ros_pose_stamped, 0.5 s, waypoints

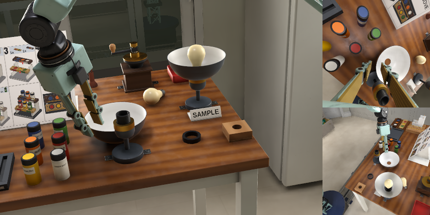R 681 -536 96, -22 -22 -95, -67 -67 31, 38. Camera 651 625 703, -13 -88 -45, -98 18 -7
pose: {position: {x: 0.6807, y: -0.5360, z: 0.0963}, orientation: {x: 0.912, y: -0.378, z: -0.062, w: 0.147}}
gripper: {position: 0.0382}

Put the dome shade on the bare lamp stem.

pose: {position: {x: 0.6724, y: -0.5428, z: 0.0637}, orientation: {x: 0.912, y: -0.379, z: -0.063, w: 0.146}}
gripper: {position: 0.0002}
